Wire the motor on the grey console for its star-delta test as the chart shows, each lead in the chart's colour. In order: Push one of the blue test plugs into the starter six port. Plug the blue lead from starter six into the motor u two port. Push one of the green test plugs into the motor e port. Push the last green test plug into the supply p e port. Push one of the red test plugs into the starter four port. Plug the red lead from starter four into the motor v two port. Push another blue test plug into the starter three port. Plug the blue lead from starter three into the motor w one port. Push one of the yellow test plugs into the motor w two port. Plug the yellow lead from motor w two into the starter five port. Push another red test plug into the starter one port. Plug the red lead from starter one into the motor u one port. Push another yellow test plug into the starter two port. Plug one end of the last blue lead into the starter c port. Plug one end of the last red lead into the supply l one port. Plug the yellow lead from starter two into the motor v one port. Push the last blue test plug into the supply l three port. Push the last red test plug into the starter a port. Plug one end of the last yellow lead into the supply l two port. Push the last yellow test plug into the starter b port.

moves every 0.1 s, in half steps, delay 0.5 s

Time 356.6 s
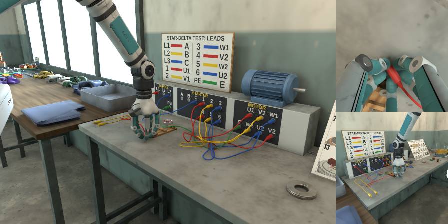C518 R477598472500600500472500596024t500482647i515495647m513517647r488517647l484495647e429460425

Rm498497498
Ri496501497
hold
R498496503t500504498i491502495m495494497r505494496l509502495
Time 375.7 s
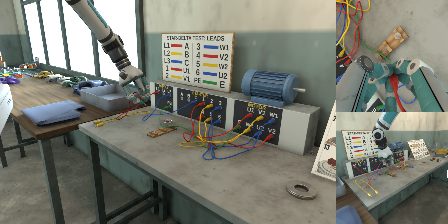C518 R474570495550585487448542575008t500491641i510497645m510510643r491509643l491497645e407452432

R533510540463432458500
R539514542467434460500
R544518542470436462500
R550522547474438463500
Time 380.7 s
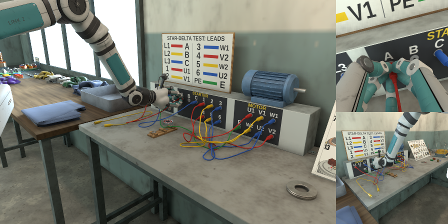C518 R510579533576522561510589455013t500488644i511496646m510512645r490512645l489496647e426484443

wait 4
Rt500501499i493503496m497497498r503497498l508504495
Rt500513493i478508484m488484488r513484487l524509483
R501496498t500525481i462513464m478471470r522471469l539514462
R503496499t500532471i455515444m473464452r528464451l547517441
R505498503i455515444
R507498505t500528474i455515445
R510498507
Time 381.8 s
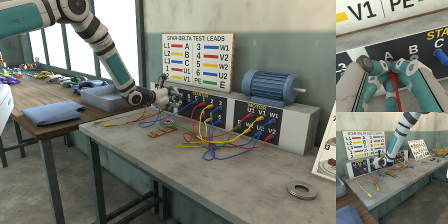C518 R509579533576522561510589455014t500486645i510496647m510512645r490512646l490496647e426484443

R513498509m473466454
R517498511
R518498512
R520498516
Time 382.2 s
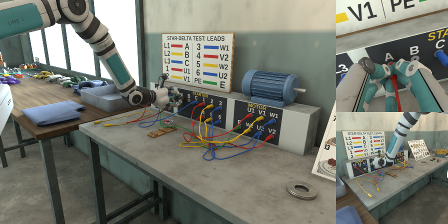C518 R510579533576522561510589455007t500492641i509497645m509509643r491509644l491497646e427484443

R521504515t500524478i456513448r529468454l545512446
R525504517l545512445
R525502517t500525477l545513445
R525502517
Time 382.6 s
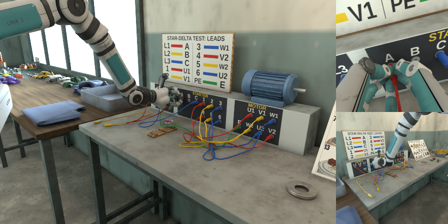C518 R510578534576522561511589455005t500495640i508499644m511506643r489507643l492499645e427485444

hold
R504502501500500500500
R506502499
hold
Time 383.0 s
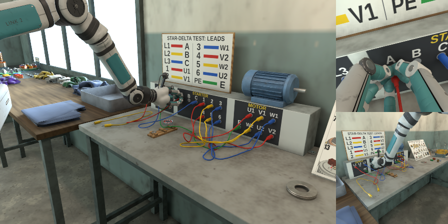C518 R511578535576522561510589455005t500494640i508497644m512506643r489507643l493498645e427486444

hold
hold
hold
R505504496503500499500t500519484i463512462m475473467r525472467l538512460
R502504494t500503498i488504490m489491492r511491492l512504489
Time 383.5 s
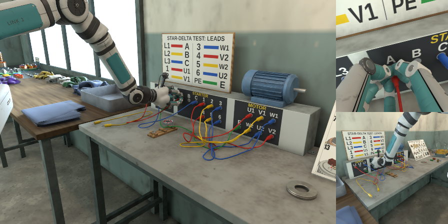C518 R510578534576523561510589455006t500494640i508498644m512506643r489507643l493498645e426485444

R502502494500500500500t500493504i506498501m500505502r500505502l493498501
R500502493t500493504i507499501l493498501
R485498480t500493503i507499501m501506502r500506502l493499501
R464486464503502502500t500494502i505499501m501505501r499505501l495499500
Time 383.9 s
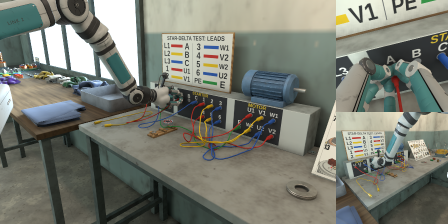C518 R510578534576522561510589455006t500494640i508498644m512506643r489507643l493498645e427485444

R440466449511512512500t500494501i505499501m502505501r498505501l495499500
R424454441522524527500t500494501i505498500m501506501r498505501l495498500
R415454451540542544500t500496501i504499500r499504500
R413466467555556554500i503499500r500502500l497499500
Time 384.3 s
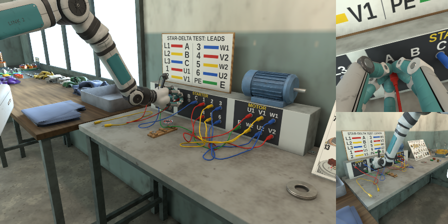C518 R511579534576522561510589455013t500488643i513495646m512510645r488510645l487495646e427485444

R416478481564562556500t500499501
R425484485566566555500m499500500
R433488488566568552500t500499500m499500500
R436490490567568548500
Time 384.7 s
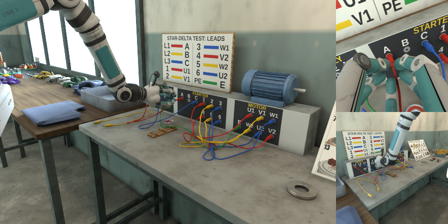C518 R499573524579525556497593463025t500481645i518494646m514515646r487516646l482494646e420472441

R440492493567570548500
R442494492567572548500
R445496492563574546500
R447496493560576546500
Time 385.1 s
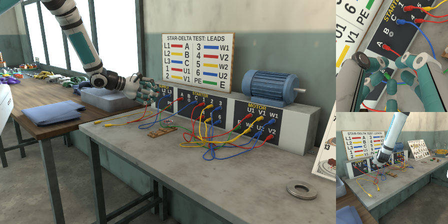C518 R482569518586539533454587517029t500478647i521493646m514518646r487518646l479493646e406461441

R448500494558578547500
R448502491555580547500
R448508491550584547500
R450512492546586546500
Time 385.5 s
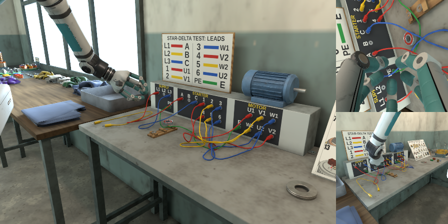C518 R469568515580558513455544577029t500477646i521493646m513518646r487518646l479493646e398456440

R448520491540588547500
R447528488535588548500
R447536488528588548500
R448542491520584545500
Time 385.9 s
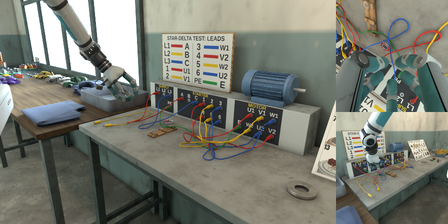C518 R457569513560580502503496600029t500477646i521493646m513518646r487518646l479493646e397453437

R452542492512566535500
R461536493506546526500
R477520494504526515500
R493506495501508506500
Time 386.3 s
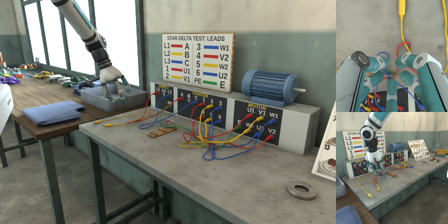C518 R444574511529596499567481572029t500477646i521493646m513518646r487518646l479493646e400452435

R499498497
hold
R498502499
R491524499500496500500
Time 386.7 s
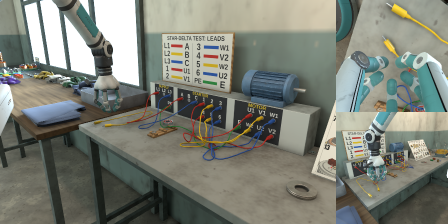C518 R433584509503600500596497528029t500477646i521493646m513518646r487518646l479493646e403454437

R486548500500494500500
R486558500500494500500
R490554500
R496542499
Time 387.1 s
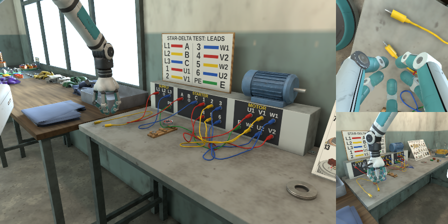C518 R433585509500600501597500525029t500477646i521493646m513518646r487518646l479493646e404455437

R497530498
R499516497
hold
hold
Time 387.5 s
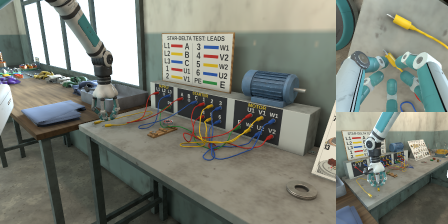C518 R430594509500600500596500528029t500477646i521493646m513518646r487518646l479493646e404460441

Rt500500501l500500501
R499498497i499500500m499499500
R499492497t500504500i496501500m497497500r502497500l504501500
R498486496t500505500l505502500
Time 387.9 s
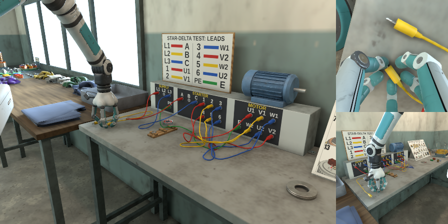C518 R430601510500600500596500528029t500478646i521493646m513518646r487518646l479493646e405464444

R498484496t500505500i496502500m497496500r503497500l505502500
R498484496t500499500i495502500m500501500r500501500l505502500
Rl505502499
R500494500i495501500l506502499
Ri495501500l505501500
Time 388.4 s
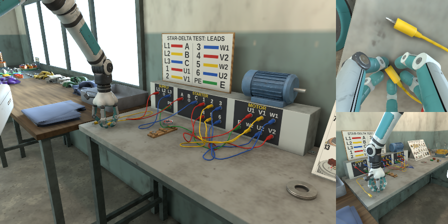C518 R430600510500600500596500528026t500479647i520494647m512517647r487517646l480494647e405464444

Ri495501500l505501500
Rt500502499i497501498m498497498r502498499l502500498
Rt500503499i497501497m497496498r503497498l503501497
hold
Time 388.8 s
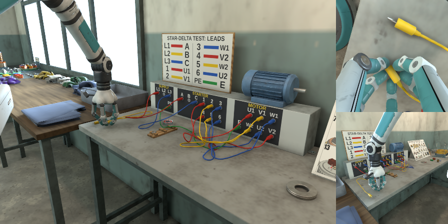C518 R430598509500600500596500528027t500479647i515495647m512517647r487517647l486496647e404462442

Rm498497499r502498499
Ri497501498r502498499
R506496499t500505497i491503495m494493496r505493496l509502495
R513496502t500509495i485505491m490488492r509488492l515504491
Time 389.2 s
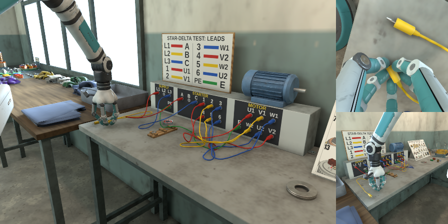C518 R430598509500600500596500528026t500480646i513496647m512517647r487517647l488496647e404462443

R516496501t500512493i481506488m488486489r511486490l519505487
R516496501t500510495m489488491r511489492
R510496500i485505490m489489491r511490492l516505489
hold
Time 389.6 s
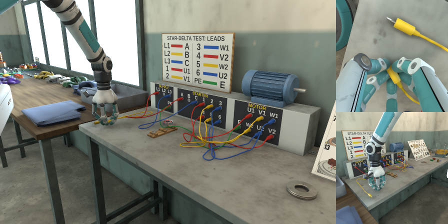C518 R430598510500600500596500528023t500481646i513496646m512515646r488516646l488496646e404462443

R499498497
hold
hold
hold
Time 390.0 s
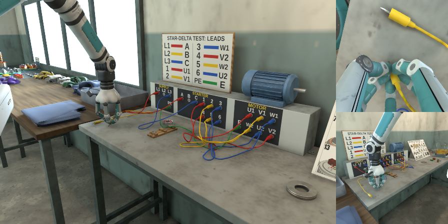C518 R433597511500600500596500528013t500489642i509497644m511511644r488511644l491497645e406463443

R499494497t500499500i492502495m494496496r506497497l508503495
R501478498t500494503i499500500m498502500r502503501l501500500
R506460499
R506452499
R506454499t500508496i486504491m490489492r510490493l514505491
R503472499t500518489i475508480m483479482r517480482l526508480
Rt500520486i471509474m480475476r520476477l530510474
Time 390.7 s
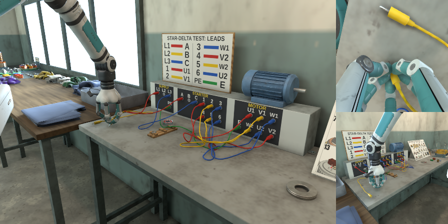C518 R433597510500600500596500528013t500488643i509497645m511511644r488511644l490497645e406463443

R498498499t500512492i478507482m484483484r515483485l523508482
Rt500504498i489503493m492492494r508491494l511503493
Rt500498501i498500499m498498499r501498499l502500498
R493508495t500493504i507498504m503504504r496504504l495498504
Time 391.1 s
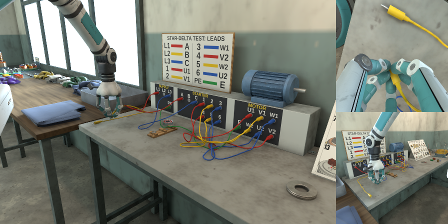C518 R435589511500600500596500528017t500485645i509497645m512512645r488513645l491497645e405458439

R486522493t500496503i504499504m501502503r497502504l497499503
R471534490i503500503
R459542486t500501501i500501501m498498501r501498501l501501501
R455536484t500503500i497501500m498497500r502496500l503501501
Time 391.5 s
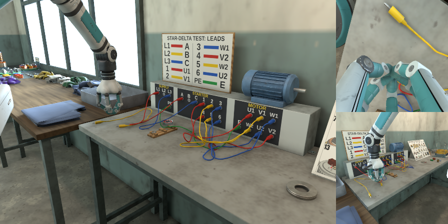C518 R435587511500600500596500528007t500489642i505499642m508509642r494510642l495499643e405458439

R461524486t500503500i496501501m497496500r503496500l504502502
R476512489t500504501i495502503m497496500r503496500l505502502
Rt500504500m497495499r503495499
R497498498t500506500i495502500m496494500r504494499
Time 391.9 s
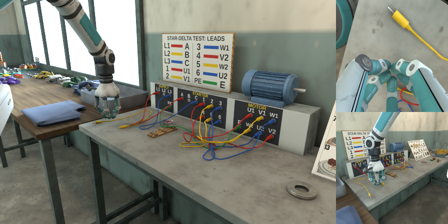C518 R432592510500600500596500528016t500484646i510497646m510512646r490513646l491497646e404459440

Rt500507499m495493501r505492501
Ri496502498
Rt500500498i505499495m501500496r499500496l495499496
Rt500496497i509498496m503503494r497502494l490497497
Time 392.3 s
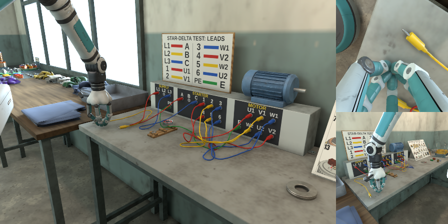C518 R424599507500600500596500528012t500485647i508497649m508511648r492511648l492498650e402460442

Rt500493498i511497496m505506495r495506495l488496496
Rt500491499i513496499m507508498r494508498l487496499
Rt500490500i512496500m508510500r493510500l488496500
Rt500489500i512496500m507510500r493510500l488496500
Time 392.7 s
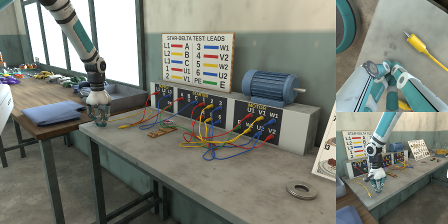C518 R423599507500600500596500528008t500488649i508497651m507510652r493510652l493498651e401460442

Rt500491500i509497500m505508500r494508500l491497500
hold
Rt500498500
hold
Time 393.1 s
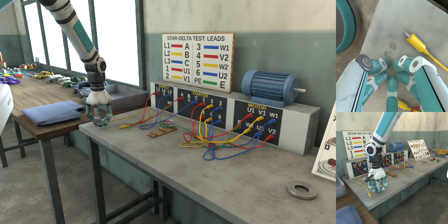C518 R423599507500600500596500528020t500481647i517495646m511514646r490514646l483495646e402460442

hold
hold
hold
hold
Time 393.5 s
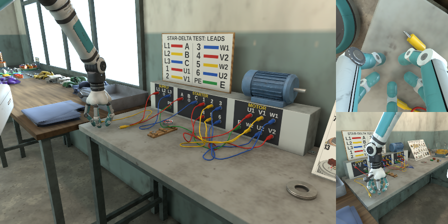C518 R423599507500600500596500528044t500469647i529491646m518524646r483524646l472491646e402460442

R499492497
R499482497
R501470498
R500462500
R499470497
hold
R499496497
hold
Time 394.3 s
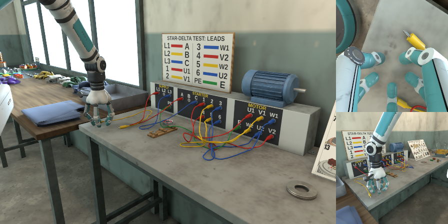C518 R423597507500600500596500528046t500469647i530491646m518525646r482525647l471491647e401459441

hold
R501488498t500504500i497501500m498497500r502497500l504501500
R507472500500498500500t500505500i496501500m497496500r503496500l505501500
R512462501t500505500i496501500r503496500
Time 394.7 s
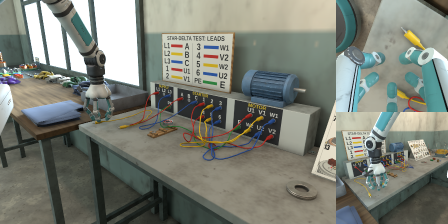C518 R424592507500600500596500528046t500469647i530491646m518525646r482525647l471491647e401456439

R511462502t500505500i495501500m497496500r503496500l505502500
R507472500t500504500i495501500m497497500r503496500
Rt500503498i496501498m497497498r503496498l504502498
Rt500511494i485505492m491487492r509487492l515505492
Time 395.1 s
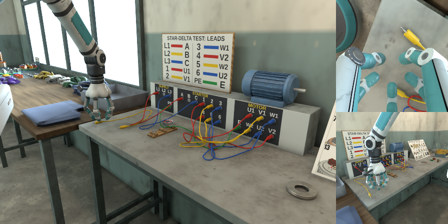C518 R424590508500600500596500528043t500471647i528491646m517524647r483524647l472491647e401456439

Rt500501499i499501499m499499499r501498499l502500499
Rt500506498i492503496m495493496r505493496l509503496
R515496496500498500500t500510495i486505492m491488492r509488491l515505491
R542496492500496500500t500515492i480507487m488483487r513483487l520507487
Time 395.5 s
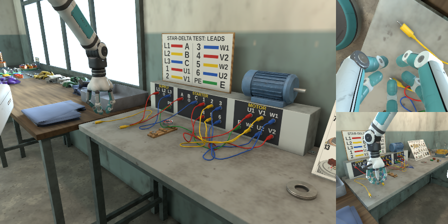C518 R426584508500600500596500529031t500477647i523492647m514519647r486519647l477493647e401453436

R570498487500488500500t500492505i510497506m506508506r494509506l489497506
R588498485497478501500t500489506
R587498487498480499500r493510506
R570498487501486498500
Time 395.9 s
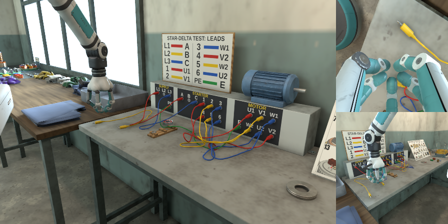C518 R426584508500600500596500529015t500483643i515495642m509512642r491512642l486496642e401453436

R541498489
R515498496m501501500
hold
R498496499500500500500
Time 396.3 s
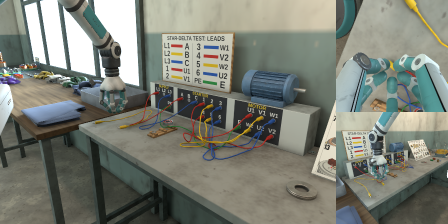C518 R443584506500600499592501540023t500480646i518494645m511515645r489515645l482494645e407455436

hold
hold
R496510495500498500500
R492530494500494500500
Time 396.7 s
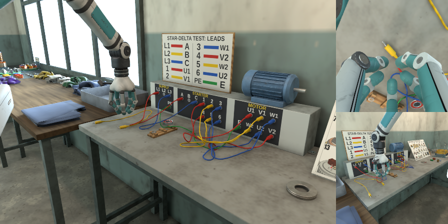C518 R450584505500600500590500544029t500477647i521493646m513518646r487518646l479493647e412457435

R487546494501492498500
R487556494503490499500
R490550493502492501500
R495536494
R498524496
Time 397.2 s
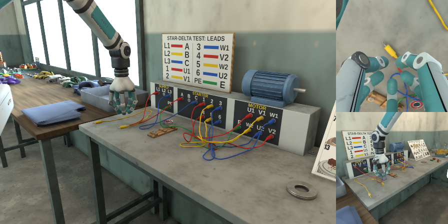C518 R450584505500600499590500544029t500477647i521493646m513518646r487518647l479493647e412457435

R499522497
R498514499
R498506499
hold
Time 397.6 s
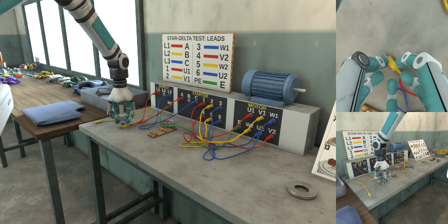C518 R448596504500600500587500550029t500477647i521493646m513518646r487518647l479493647e413462439

hold
R499494497t500502500i498500500m499499500r501498500l502500500
R499486497t500505500i496501500m497496500r503496500l505501500
R499484497
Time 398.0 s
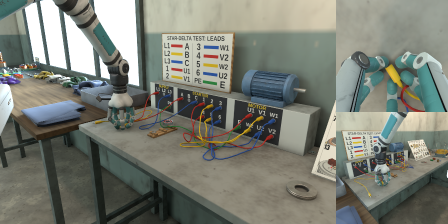C518 R448601504500600500587500550029t500477647i521493646m513518646r487518647l479493647e414465440

R499484497t500505500i495502500m499500500r500499500l505502500
R499488497t500500499i495502500r500500499l505502500
Ri495502500l505502500
Ri495502500l505502500
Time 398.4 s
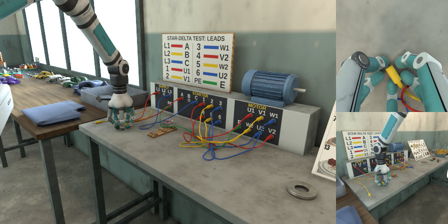C518 R448601504500600500587500550028t500478647i521493646m513518646r487518647l479493647e414465440

Ri495502500l506502500
Ri497501500l501500500
Rt500502499i496501497m497496498r503497498l504501497
Rl505501497
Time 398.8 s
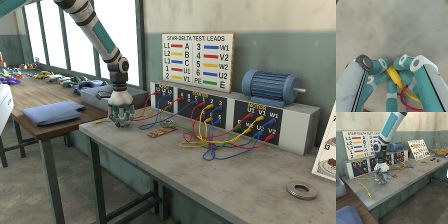C518 R448598504500600500587500550024t500482647i516495647m513517647r487516647l485495647e414463439

Rt500502500r503497499l505501497
Rt500501500i496501498
R504496501t500505498i490503495m494493496r506493496l510503494
R511496505t500509495i484505491m490487492r509488492l516505490
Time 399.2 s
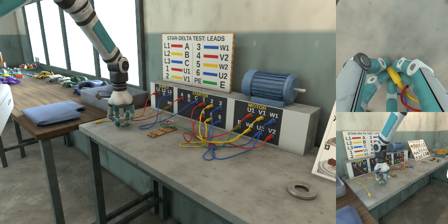C518 R448598504500600500587500550025t500481646i513496648m513517647r487517647l488496648e414463439

R514496507t500512493i480506487m488485489r512485489l520506486
R514494507r511487490
R509494501t500506497
R503496499
